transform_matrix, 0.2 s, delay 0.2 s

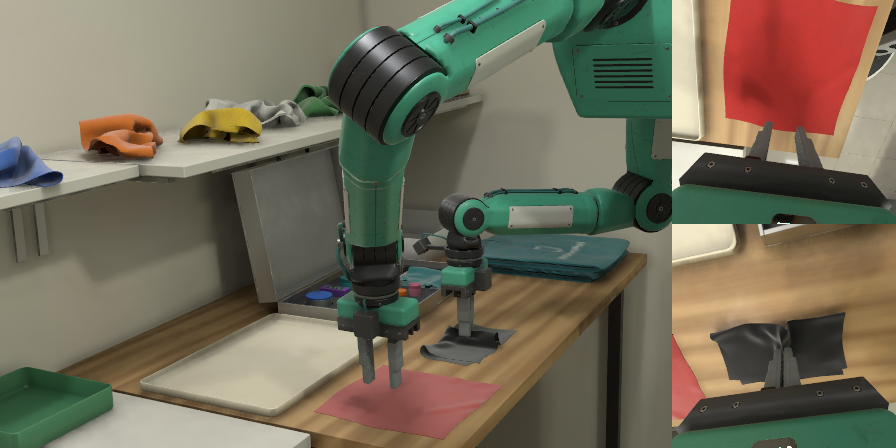R 347 7 28, -1 1 -100, 1 -100 -1, 2. L 331 366 69, 0 -7 -100, -100 3 0, 34. Base. Camera -279 1518 585, 50 -84 -21, -87 -50 -4
right matrix: 1.000 0.010 -0.014 0.347 0.010 -1.000 0.007 0.007 -0.014 -0.007 -1.000 0.028; gripper: 0.002
left matrix: -0.028 -1.000 0.001 0.331 -0.997 0.028 -0.069 0.366 0.069 -0.003 -0.998 0.069; gripper: 0.034
base: 0.000 0.000 0.000

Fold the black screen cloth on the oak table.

right matrix: 1.000 0.010 -0.012 0.347 0.010 -1.000 0.008 0.007 -0.012 -0.009 -1.000 0.015; gripper: 0.000
